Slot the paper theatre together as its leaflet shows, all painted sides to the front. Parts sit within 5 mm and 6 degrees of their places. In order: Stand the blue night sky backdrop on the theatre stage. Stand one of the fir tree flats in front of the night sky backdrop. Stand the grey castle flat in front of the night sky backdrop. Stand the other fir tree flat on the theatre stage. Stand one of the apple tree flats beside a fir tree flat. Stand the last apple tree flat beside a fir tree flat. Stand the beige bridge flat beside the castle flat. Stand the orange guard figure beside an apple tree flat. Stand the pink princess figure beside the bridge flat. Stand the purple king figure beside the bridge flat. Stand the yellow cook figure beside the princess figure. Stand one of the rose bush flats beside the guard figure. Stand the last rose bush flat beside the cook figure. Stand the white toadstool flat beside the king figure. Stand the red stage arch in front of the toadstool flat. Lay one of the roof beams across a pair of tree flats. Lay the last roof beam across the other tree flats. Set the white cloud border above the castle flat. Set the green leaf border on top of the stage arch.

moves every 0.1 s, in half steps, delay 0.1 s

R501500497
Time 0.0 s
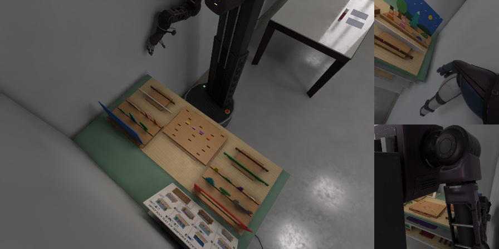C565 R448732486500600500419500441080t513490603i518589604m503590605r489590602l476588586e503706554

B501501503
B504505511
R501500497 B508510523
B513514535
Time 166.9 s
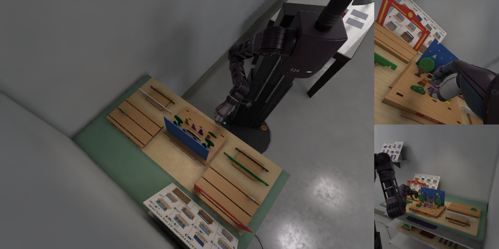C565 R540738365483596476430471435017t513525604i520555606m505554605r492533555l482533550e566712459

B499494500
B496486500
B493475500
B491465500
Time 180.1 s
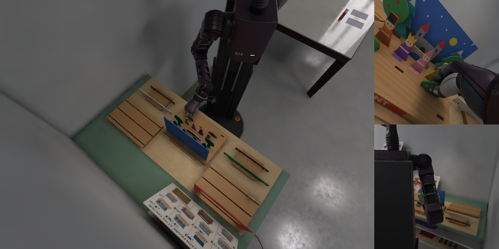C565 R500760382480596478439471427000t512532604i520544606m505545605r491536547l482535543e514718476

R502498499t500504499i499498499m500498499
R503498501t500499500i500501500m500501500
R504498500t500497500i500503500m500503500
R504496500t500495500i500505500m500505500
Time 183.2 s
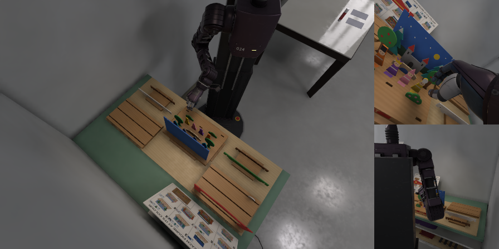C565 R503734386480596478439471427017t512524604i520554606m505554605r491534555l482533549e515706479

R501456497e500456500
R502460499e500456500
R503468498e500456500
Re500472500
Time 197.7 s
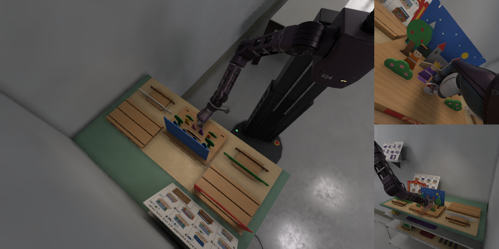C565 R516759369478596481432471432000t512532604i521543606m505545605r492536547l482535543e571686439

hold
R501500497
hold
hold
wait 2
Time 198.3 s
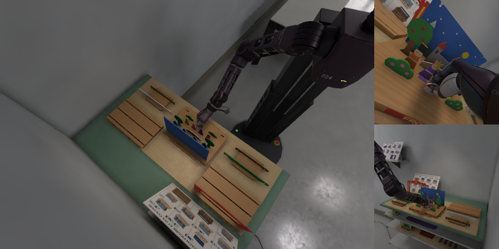C565 R516760369478596481432471432000t512532604i521543606m505545605r492536547l482535543e571686438

hold
R500500500499498498500t502508498i498496499m500497499
R500500500497498499500t500501500i500499500m500499500
R501500502t500498500i500502500m500502500
R503500501t500496500i501506501m500504500
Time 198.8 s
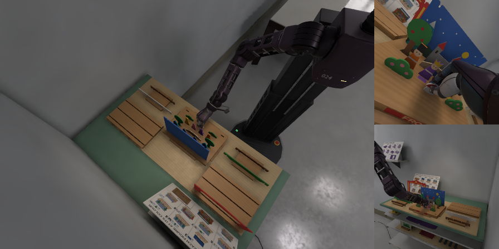C565 R516760369479596480433471432002t512530605i521543606m505546606r492536547l482535543e572686439

R503498501t500494500i501509500m500507500r500499501l500500501
R503492501t501494500i500510499m500505500r500499504l500500502
R503476501t501499500i499508499r500499503l500499503
R502456499i499503499r500499506l501498505
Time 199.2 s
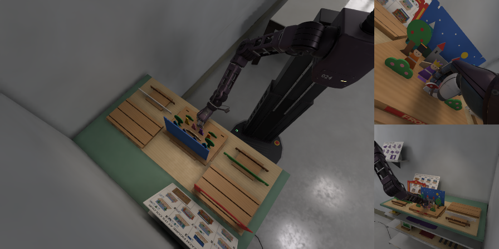C565 R516758369479596480433471432015t512525605i521552605m505552606r492535550l481535545e571685440

R502434496t500502500i499500500
R503418489l500500502
R509416472502500499500i500499500r500500502l500500501
R515420450503498498500t500498500i500501500m500502500l500500501
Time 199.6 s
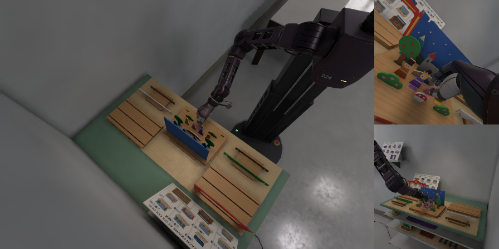C565 R517743368479596480432471432013t513526605i520552605m505552605r492534555l482534549e564674446

R522434425504498495500e436462472
R526444407504496495500m500502500e434476452
R528452399504496495500i500501500e439490438
R530452398504496495500e446498429
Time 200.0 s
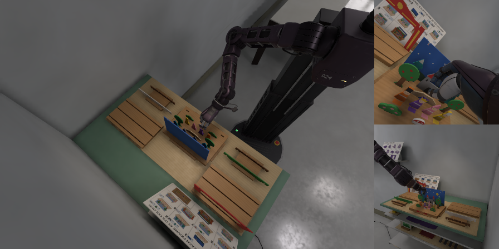C565 R522731351482597482433475430017t512525605i520554605m505554605r492534555l482533550e552669438

R531452400504498495500
R531452400504496495500
R531452400504496495500
R529454401504496495500
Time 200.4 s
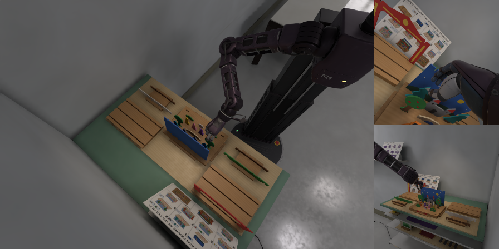C565 R528722332485598485434479428017t512525604i520554605m505554605r492534555l482533550e545672422

R530454398504496495500
R529458396504496495500
R525466394504496495500
R521476391504498495500
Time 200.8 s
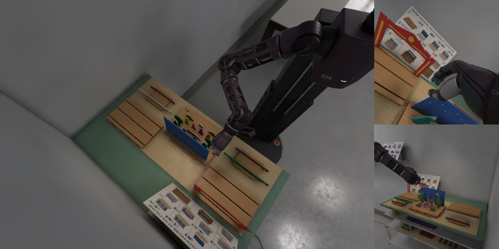C565 R533714311489599488435484426017t512525604i520554605m505554605r492534555l482533550e546679401

R516486390504498495500
R514492386502496496500
R512498387502496496500
R510500388502496496500
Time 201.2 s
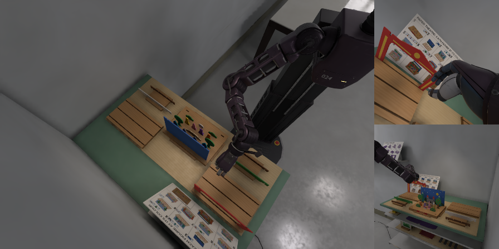C565 R536712289492599492436488424017t512525604i520554605m505554605r492534555l482533550e551682378

R510500388502498496500
R508500392502498496500
R502504407502498496500
R496508424
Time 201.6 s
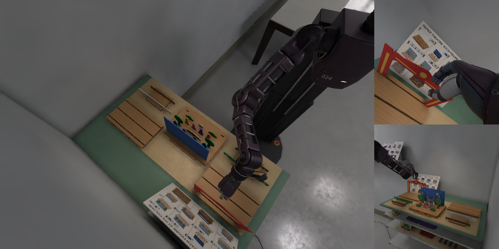C565 R537713267496600495437493423017t512525604i520554605m505554605r492534555l482533550e559677356

R491512448
R487512468498500501500
R490510487
hold
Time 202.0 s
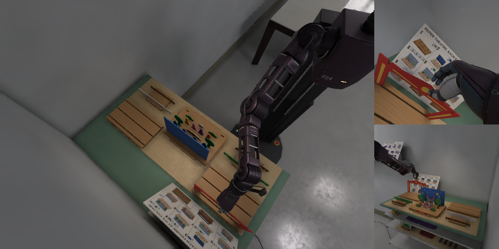C565 R535715259496600495437494422017t512525604i520554605m505554605r492534555l482533550e563672347

hold
hold
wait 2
R502498503
hold
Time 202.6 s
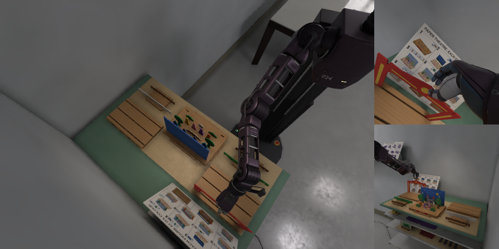C565 R534715259496600494437493422017t512525604i520554605m505554605r492534555l482533550e563672347

hold
R504498502
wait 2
R499514498502500499500
R497530495503500498500
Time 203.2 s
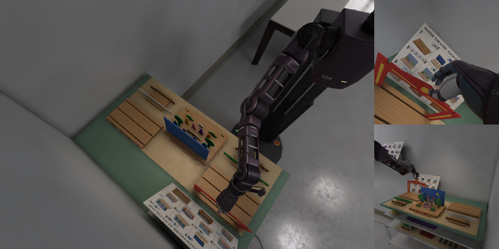C565 R534715259496600494437493422017t512525604i520554605m505554605r492534555l482533550e564672347

R497544495
R501548497t500505500i500495500m500494500
R503542501
R504528502t500505500i500494500m500494500
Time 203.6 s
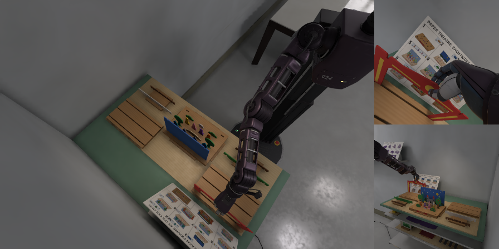C565 R534725258497600496437495422012t513527605i520552606m505551606r492534555l482533550e567671343

R502514503t500505500i500494500m500494500
R503504501t500505500i500494500m500494500
Rt500505500i500494500m500495500
Rt500503499i499498499m500498499
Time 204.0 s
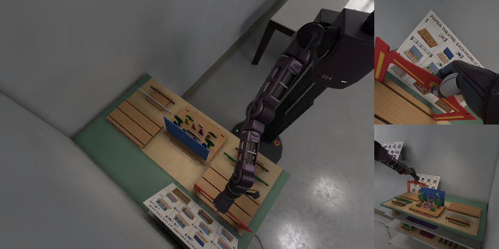C565 R534727258497600496437495422002t512531605i520545606m506545606r492534555l482533550e568671342

Rt501508497i499497498m499496497r500500499
Rt502514494i498495497m499494496r500500497l500500498
Rt502514494i499494497l501500498
Rt502514495i499493498m500493497
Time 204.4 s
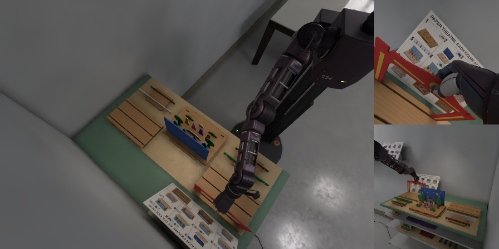C565 R534728258497600496437495422000t513532604i520545605m505545606r492534554l482533549e568671342

Rm500493496r500500498l501501498
Rr500500498l500500498
Rt501513495r500500498l500500498
hold
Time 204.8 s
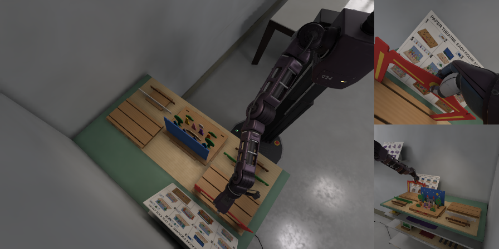C565 R534727258497600496437495422000t513532604i521544606m506544605r492534551l482534546e568671342

Rt501514495r500500498l500500498
R504496502
hold
Rr500501498l500501499
hold
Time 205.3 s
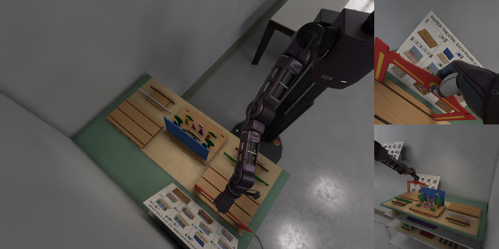C565 R534727258497600496437495422000t513532604i521544606m506544605r492534548l482534544e568671342

hold
R503476501
R503452501
R501426502r499501499l500501499
R502410503e468484513
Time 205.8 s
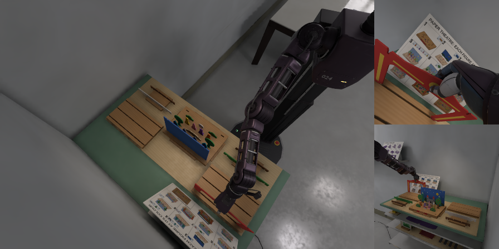C565 R534721258497600496437495422000t513532604i521544606m506544605r492535548l482535543e565671344

R504402502
R503398501
R503398501
R504398502
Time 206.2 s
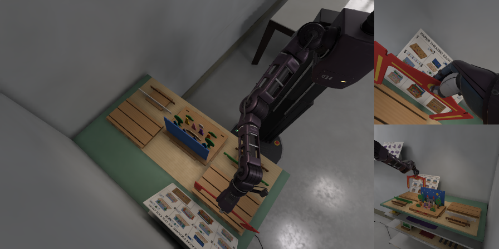C565 R534702258497600496437494422000t513532604i521544606m506544605r491535547l482536543e560666345

R502400508
R499402519
R494408538e440448532
R492418562e406422565
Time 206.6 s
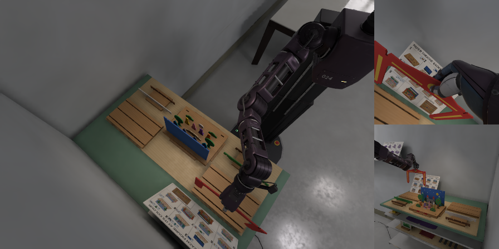C565 R533683260497600495437494422000t513532604i521544606m506544605r491535547l482536542e554659347

R483446592e397422595
R481468612t503514495m498493497r500501500e412440609
R482482618e430454616
R482486618e445466618
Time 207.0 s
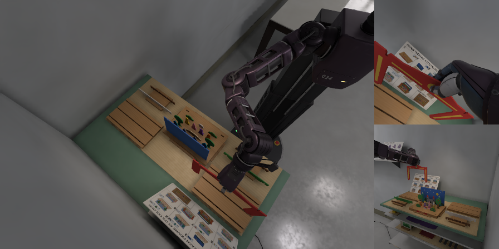C565 R529673279496600495437494422000t513532604i521544606m506544605r491536547l482536542e536646367

R483488616e459472618
R482490618
R482492618
R482494618
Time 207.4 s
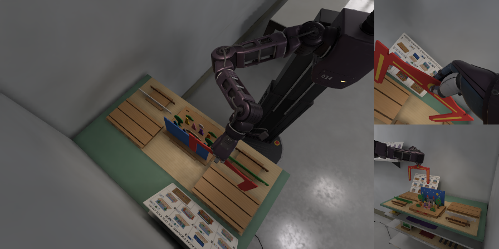C565 R525670302496600495437494422000t513532604i521544606m505544606r491536547l482536542e529641391

R484506617500500500500
R488520617
R494536611
R497548605
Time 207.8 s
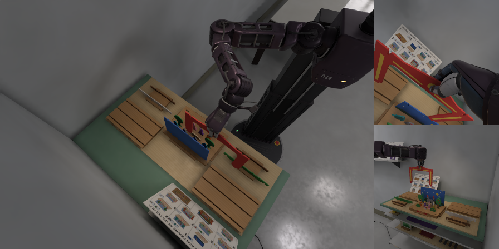C565 R522673325496600495437493422000t513532604i521544606m505544606r491536547l482536542e530630416

R500562601
R502568598
R505570594e532460556
R504572592500500500500t502514495i497493497m500494497
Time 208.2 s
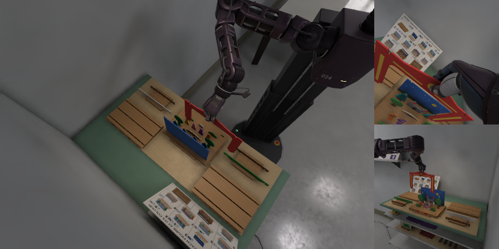C565 R522685345496600495437493422000t513532604i521544606m505544606r491536547l482536542e537619431

R503570590
R504572592
R505570587
R506566575
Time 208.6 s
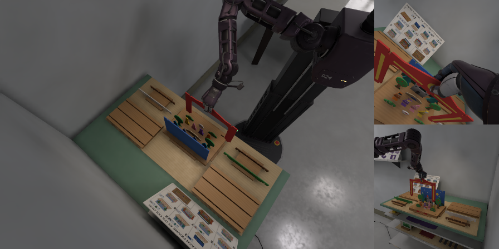C565 R522700364496600494437493422000t513532604i519544606m506544606r491536547l482536542e542617439

R502558556
R502550540
R501544527
R503542517
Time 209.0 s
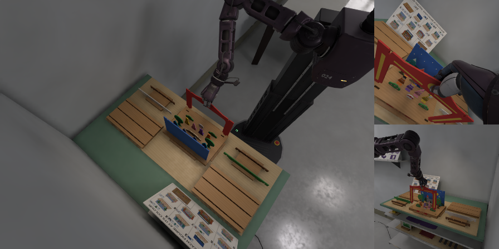C565 R522711375496600494437493422000t513532604i519544606m506544606r491536547l482536542e544622443

R503540510
R502532503
R500518500
hold
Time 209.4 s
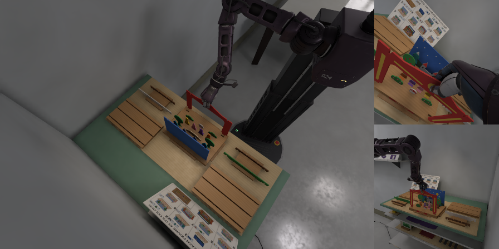C565 R522718377496600495437493422000t513532604i519544606m506544606r491536547l482536542e543626442

hold
hold
hold
hold
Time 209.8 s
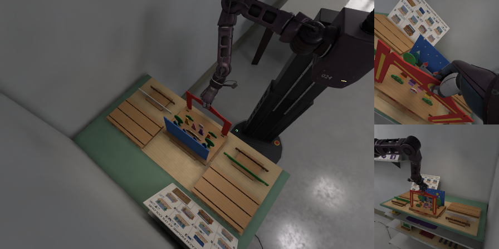C565 R522719377496600495437493422000t513532604i519544606m506544606r491536547l482536542e543626442

R500500496
R502502495
hold
hold
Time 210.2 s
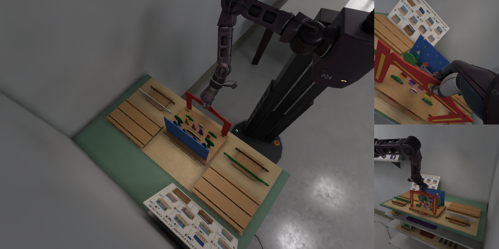C565 R522719377496600495437493422000t513532604i519544606m506544606r491536547l482536542e542626442

R502498499
hold
R498502497498498501500
R494508494497494502500
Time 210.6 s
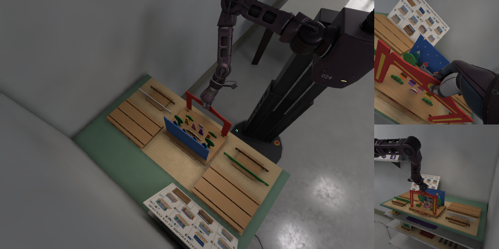C565 R522719377496600495438493422000t513532604i519544606m506544606r491536547l482536542e542627442

R493510492497494502500
hold
hold
R502504499501500502500t501513495i499493497
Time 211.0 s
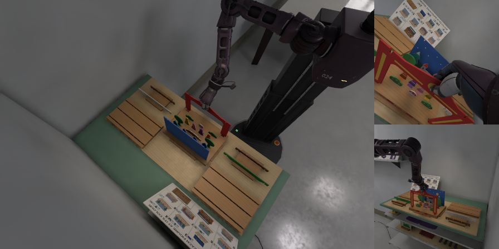C565 R521720376495600492440491421000t513533604i519545606m506544605r491536547l482536542e542628442

hold
R502504499500500500500
hold
hold
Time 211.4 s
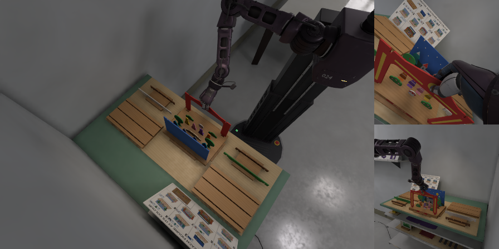C565 R521720376494600492440490420000t513533604i520545605m506544605r491536547l482536542e543628442

R502500499497498502500
R502496499496496505500
R502496499
R502498499498498501500
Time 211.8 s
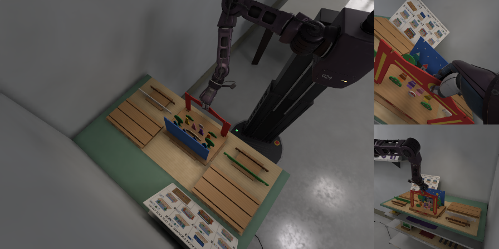C565 R521720376493599490442488420000t513533604i520545606m506544606r491536547l482536542e544629443

hold
R502498496
hold
hold
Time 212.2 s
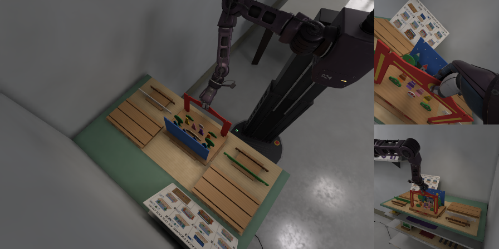C565 R521719376493599490442487420000t513533604i520545605m506544606r491536547l482536542e544629444

hold
R502498499500502500500
R502498499503506501500
hold
hold
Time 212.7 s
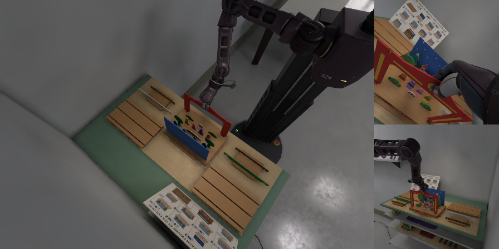C565 R521719376492599491440488421000t513533604i520545605m506544606r491536547l482536542e543629443

R502498496
hold
hold
hold
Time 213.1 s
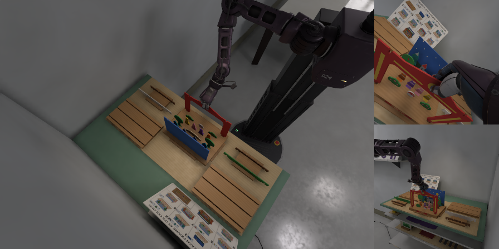C565 R521719376492599491440488421000t513533604i520545605m506544606r491536547l482536542e543629443

R502500499
R502502499501500502500
R502502499
R503504498
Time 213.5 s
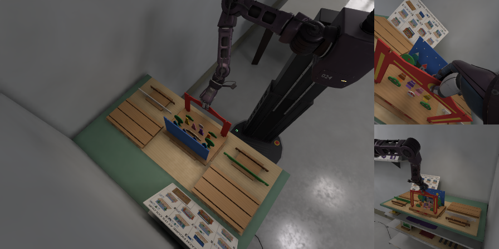C565 R521719376492599491440488421000t513533604i520545605m506544606r491536547l482536542e543629443

R503506498
R502508499
R501506497
R501506497
